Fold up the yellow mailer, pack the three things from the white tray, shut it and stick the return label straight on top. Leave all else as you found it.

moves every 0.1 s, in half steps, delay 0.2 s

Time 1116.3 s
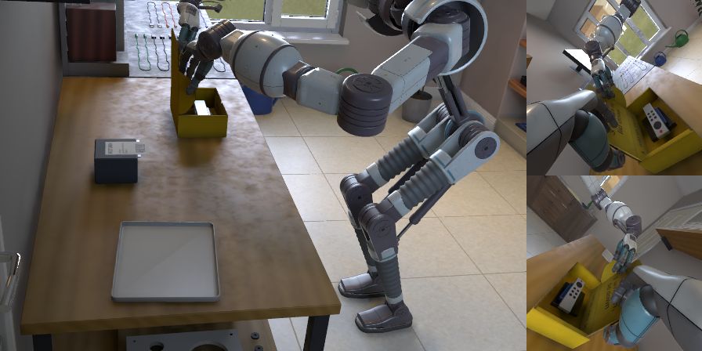C528 R453667757474592471505471404047t520523654i530591655m506590654e534615884 L463670704465592516533528410047t520477654i530409655m506410654e574634597

R517496459491530501500e499458497 L500496545509470503500t504498499e486498510
R516496451494522500500m499502501 L497498554507478503500m500498500e473510520
R508500479498502499500m500502501e491494490 L501500522502496501500t503497500
R498504523504486500500e510534512 L506504477496514499500t502496500
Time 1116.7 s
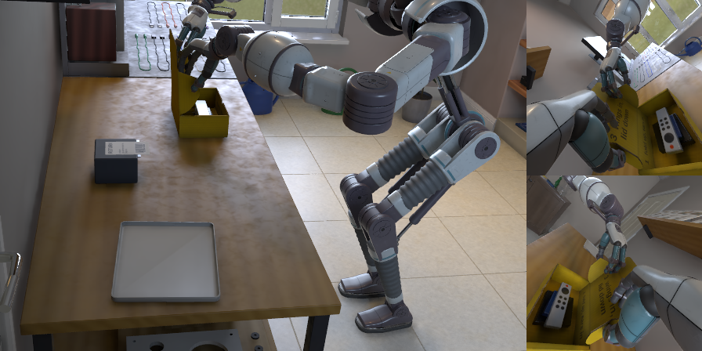C528 R456666751468590471483465408047t522524654i530591655m505590654e535608884 L464669711460591514552535422048t522477653i530409655m506409654e573633598

R491504546508474501500t501503499e513546516 L508502456492526499500
R492502540508466501500m501500500e501534503 L504500461490534498500t500498500
R491506529510460502500t499502499 L502506467489538496500t499499500
R486504525510460502500 L497504467489540496500t498499500
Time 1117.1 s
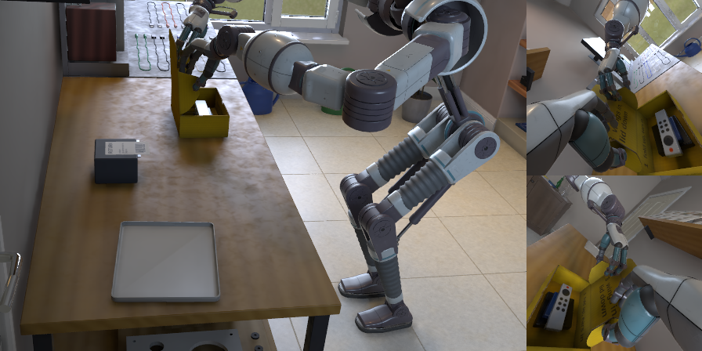C528 R456666755470591471493468406046t524526653i530591655m505592655e536614885 L465669708461591515543532416045t524474653i530409655m506408654e575629596

R489502519508470501500t498500500 L498502476493530497500t498500500
R496502511504484500500t498498501 L500502489496516499500t498501500
Lt499502500
hold
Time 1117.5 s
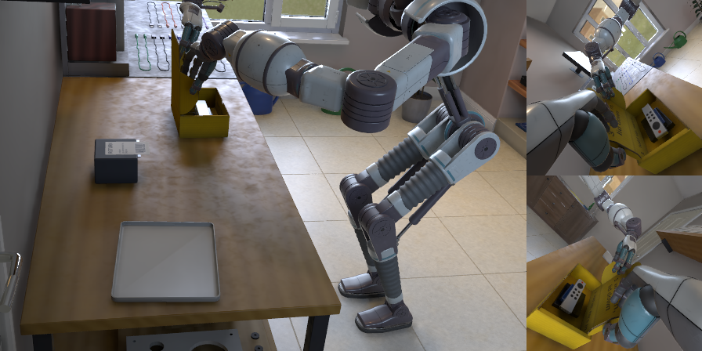C528 R454667759476592470516473405044t523527653i530591655m506592655e533618883 L465671702467593518523526406045t522474653i530409655m506408654e574632597

hold
L500500500
R501492498499504497500 L508502501
R512460496498516495500 L541504505
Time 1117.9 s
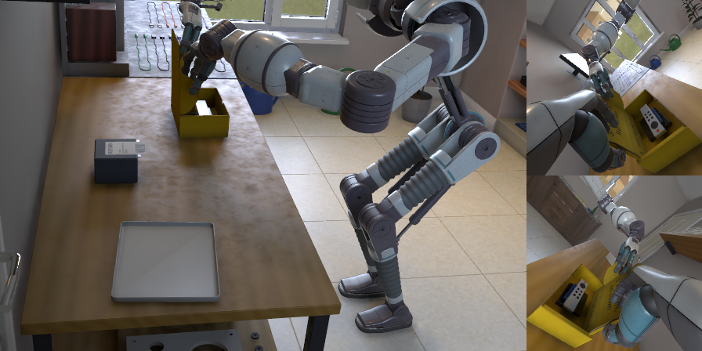C528 R454667759476592470516474405047t522524654i530591655m506592655e533618883 L466670702467593518522526406046t522475653i530409655m506408654e573632597

R524426494495528492500e524460522 L574512506e545498472
R531406492493534489500e529448526 L589520507497502497500e547494471
R531404490493534489500e528450523 L580532502495502490500e536492477
R527410491493534489500e525454518 L553554496492504482500
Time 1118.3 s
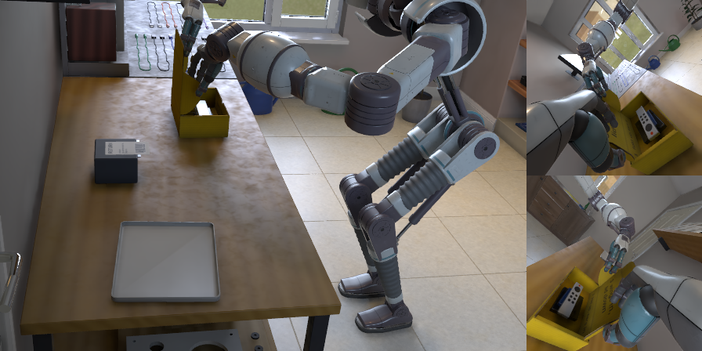C528 R457657759477593471502471404047t521524654i530591655m506592655e537611886 L475672703467593517522526406047t521476653i530409655m506408654e580631593

R521416489492534488500t500499500i500501500e521454512 L525570490488506474500
R512432474492534486500i500502500m500501500 L509576486485506471500
R502454460492534486500i500501500 L507570486484506473500
R489480438493534489500t500497500i500503500m500504500 L503540491491504484500
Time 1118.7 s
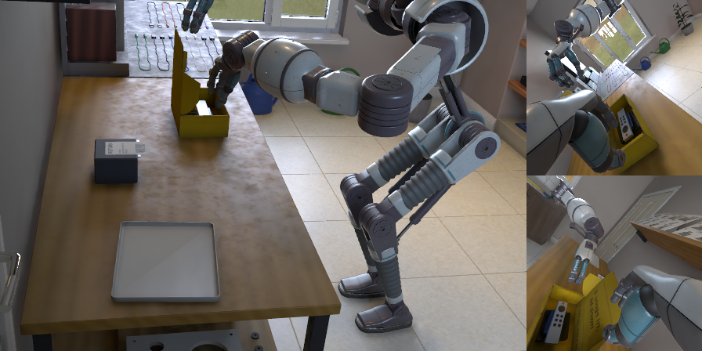C528 R462639756478593472477467409047t521524654i530592655m506592655e541602889 L486684702480597512522516404047t521476653i530409655m506408654e580632593

R479502426493534491500t500499500i500501500m500501500
R475514418493532491500t500496500i500504500m500503500
R475514424493530491500t500496500i500504500m500503500e451474441 L500500500
R485510454496518494500
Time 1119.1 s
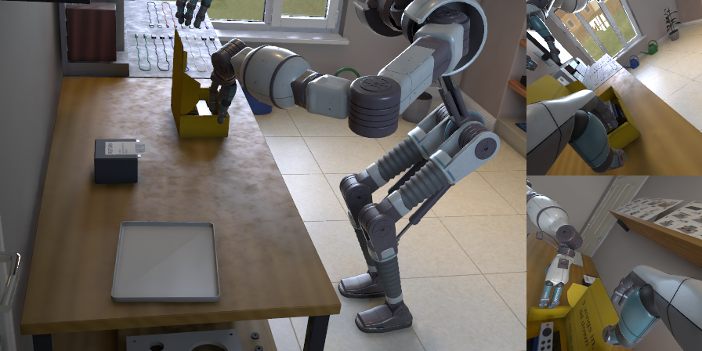C528 R460636744480594473453466419051t521522654i530594655m506595655e533595880 L487691700490599507521509403047t521476653i530409655m506408654e577633595

R494504483498508499500
R499502502
hold
hold
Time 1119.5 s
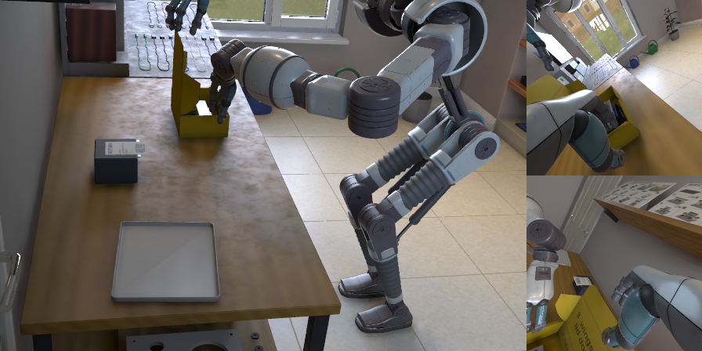C528 R457637735480594473443466425058t521519654i530598655m506597655e529593875 L487691700490599507521509403047t521476653i530409655m506408654e577633595

hold
R501502498 L501500498
R501502498
hold
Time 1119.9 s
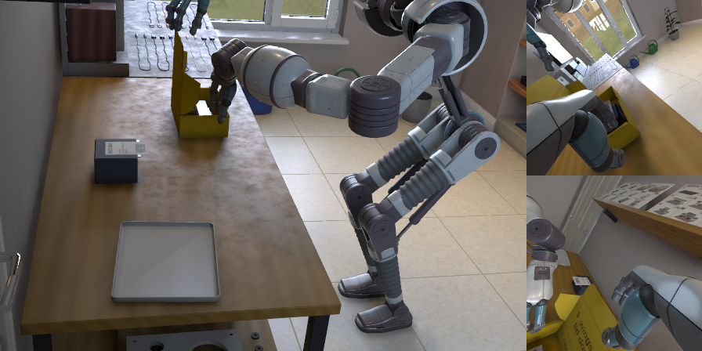C528 R457637736480594472443466425058t521519654i530598655m506598655e529593875 L487691700490599507521509403047t521476653i530409655m506408654e577633595

hold
R502502501 L500502500
R508510501 L500510500
R516520502 L500518500
R520524503 L499524502
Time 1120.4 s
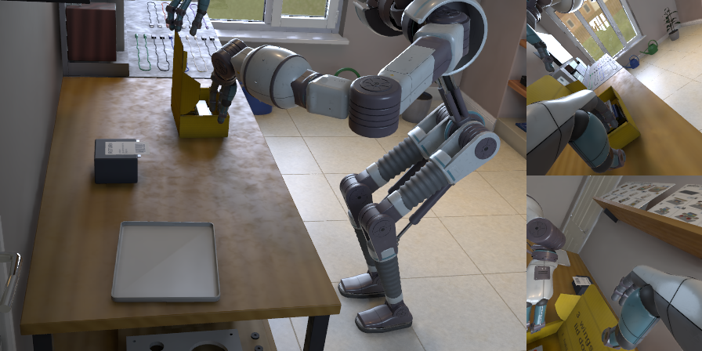C528 R458638735480594472443466425058t521519654i530598655m506598655e529593875 L487691700490599507521509403047t521476653i530409655m506408654e577634595

R521524506 L499522502
R525516507 L500518500498500499500
R531512507 Li500499500
R536512507m500500499e515498516 Lm500500501
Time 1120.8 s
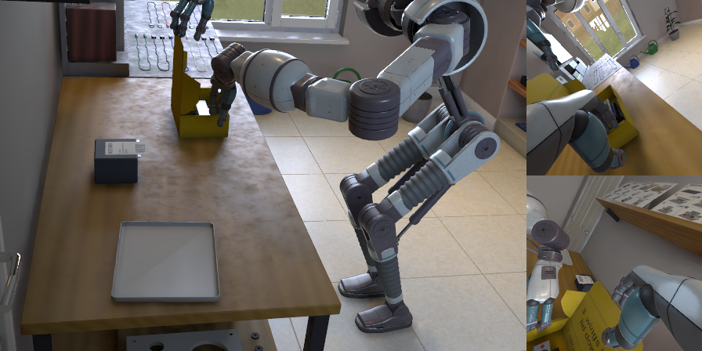C528 R462642736480594472443466425059t521519654i530598655m506598655e530596877 L487694700490599508521510403046t521476653i530409654m505408654e578635595

R534512506e513502516
R524516505e509502510 Lm501500502
R514520503e504508506 Li500498501
R518524504500500500500
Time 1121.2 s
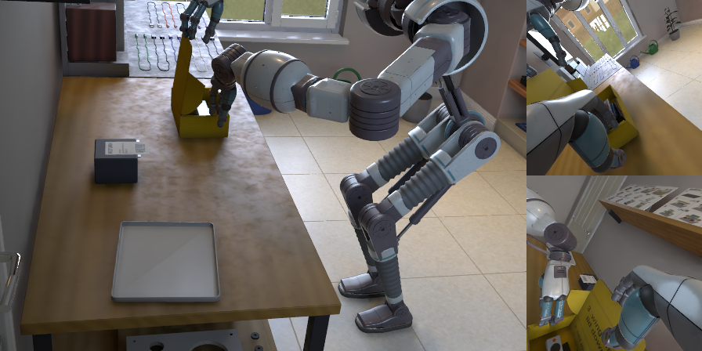C528 R469643738479594472443465426059t521518654i530598655m506599654e533596881 L487694700489599508521510403046t521476653i530409654m505409654e578635595

R526528505500500504500
R533540508497500514500m500497501
R534546506496500522500
R530554507495500526500i500503500m501494500 Lm500499502
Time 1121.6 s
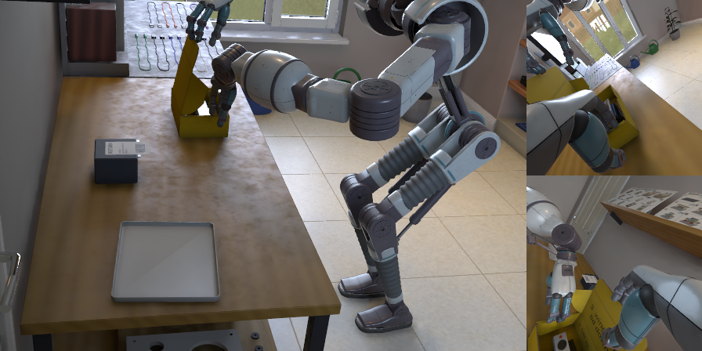C528 R474646739475593471445462426060t521518654i530596655m505602654e536601884 L487694700489599508521510403047t521476653i530409655m506409654e578635595

R525556503494500528500i499504500m501492500
R516564502493500530500i499505500e515572516 Lm500499502
R509568499495500530500m502490499e511572511
R497578497497500526500i499505500m503488499e506574502
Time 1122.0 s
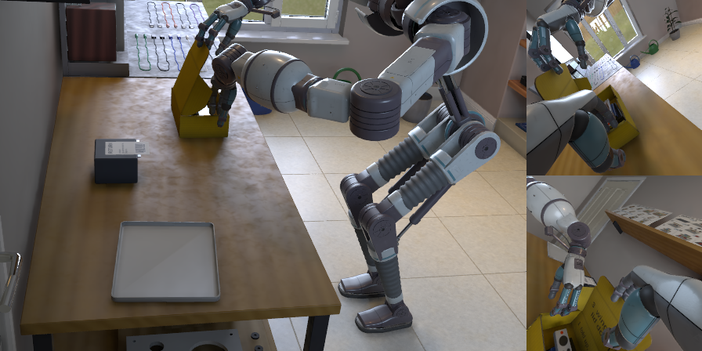C528 R480655740457584467454448428060t521518654i530595655m504604655e540615890 L487694700489599508521510403047t521476653i530408655m506409654e578635595

R485582494498500523500i499505500m503484498e502576494
R481572493496500522500m503480498e501568492 Li500500499
R485564494497500518500m504477497
R491548495500500511500m504474496
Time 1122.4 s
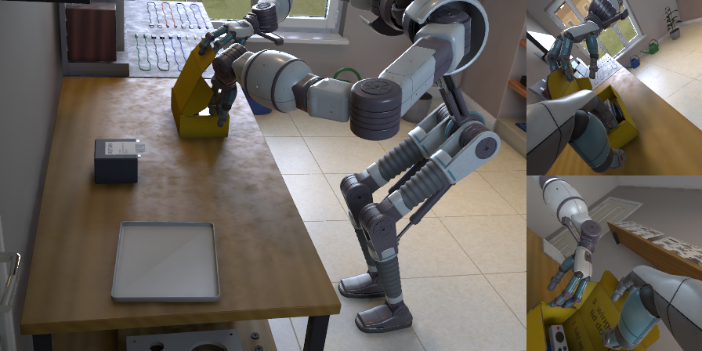C528 R478665740440571463467435431066t521518654i530599655m503611656e542630890 L487694700489599508521510403047t521476653i530408655m506409654e578635595

R497536497i499500500m505470495 Lm501498502
Ri500499500m505467495
Rm505465494
Ri500499500m505463493
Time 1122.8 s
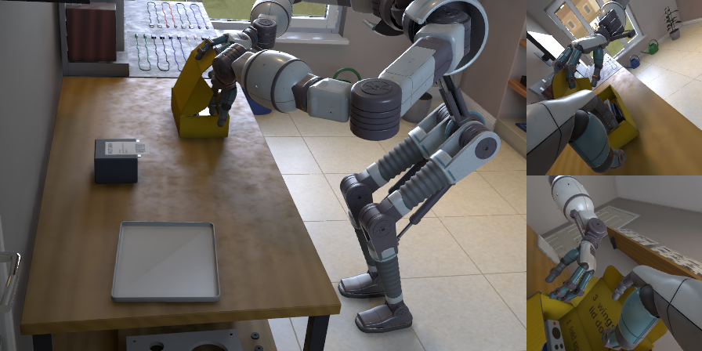C528 R476668740433563461473430434068t521518654i529601655m503612655e543635889 L487694700489599508521510403047t521476653i530408654m506409654e578635595

Ri500499500m505460492
Ri500499500m505458491 Lm500498502
Ri500499500m505457490
Ri500499500m504455488
hold
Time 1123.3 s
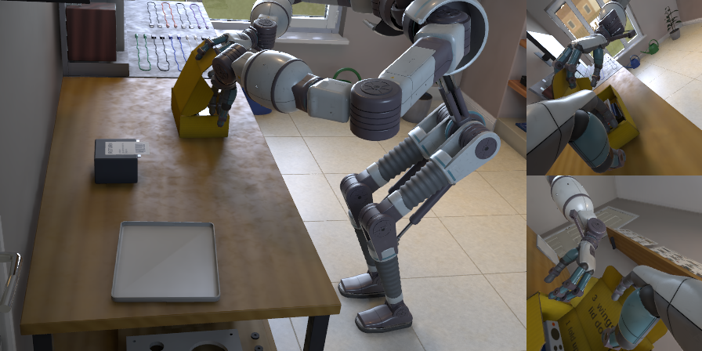C528 R476668739432563461473430434065t521518654i530598655m504610655e543635889 L487694700489599508522510403047t521476653i530408654m506409654e578635595

Rm504455487
R502532501
R504522501507498486500m504455486
R512502502509498476500i499502500
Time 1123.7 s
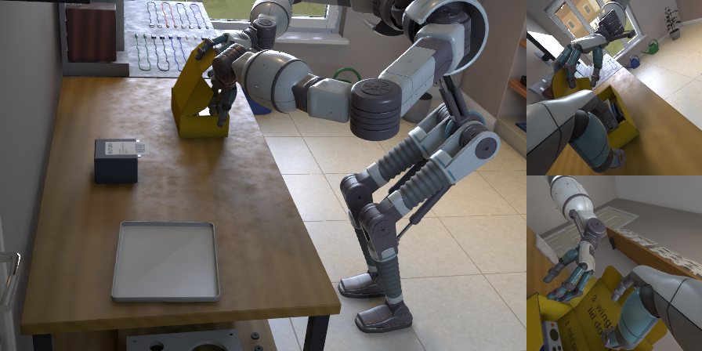C528 R476667739432562461474430434063t521518654i530597655m505608655e543635889 L487694700489599508521510403047t521476653i530408654m506408654e578635595

R516478504513498466500 L501502496
R512460502514500463500 L506468489e502474494
R503448499514500463500i498511500 L509432486499494497500t500502500i500498500m500497500e514460484
R496436499511500466500i498517501m499476490 L512406490506482502500m500499499e528452476
